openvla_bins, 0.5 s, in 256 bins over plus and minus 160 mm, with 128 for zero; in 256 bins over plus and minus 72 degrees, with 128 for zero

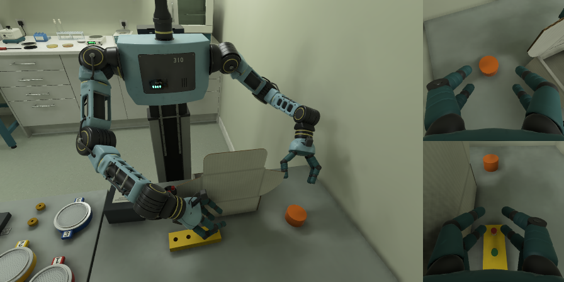R 15 240 651, 75 42 52, 20 60 -77, 26, tips 19 -21 131, 19 21 131, -19 20 131, -19 -21 131. L 300 126 745, -19 97 -13, -97 -17 17, 71, tips 19 44 131, 19 -44 131, -19 -44 131, -19 44 131. Base. Camera 1469, 4 -80 -60

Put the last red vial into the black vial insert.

128 140 137 128 128 128 59 128 128 128 128 128 128 128 128 128 128 128 128 128 128 128 128 128 128 163 128 128 128 128 128 128 128 128 128 128 128 128 128 128 128
